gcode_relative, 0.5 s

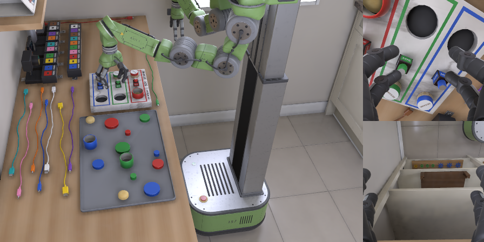R 187 -543 -4, 0 0 -100, 0 100 0, 126, tips 18 -74 147, 18 74 147, -18 74 147, -18 -74 147. L 554 -2 89, 0 0 -100, 90 43 0, 61, tips 18 39 147, 18 -38 147, -18 -38 146, -18 38 147. Base. Camera 551 1483 1157, -15 -74 -66, -98 17 3

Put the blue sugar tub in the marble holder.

T2 G91 G1 X39.6 Y108.9 Z1.6 A0.1 B0.1 C38.6 S62.0
